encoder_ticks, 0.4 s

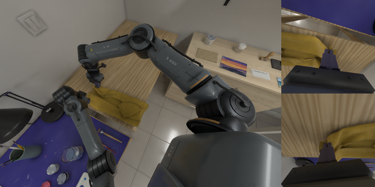R joints 98 19 -121 59 -56 28 33, 651 -164 80, 6 22 -97, -96 -24 -11, 2. L joints 40 -18 -19 67 15 -99 -66, 619 -33 81, 15 -14 -98, 96 24 11, 3. Torso joints 352. Base. Head -56 65. Camera 194 -50 683, 24 -35 -90, -83 -56 0
3157,2260,666,2717,1416,2364,2420,2,2501,1839,1831,2815,2223,917,1303,3,352,0,0,2048,1412,2785

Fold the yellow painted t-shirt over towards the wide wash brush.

3184,2333,700,2837,1425,2292,2450,3,2480,1859,1782,2890,2229,893,1322,3,352,0,0,2048,1412,2785
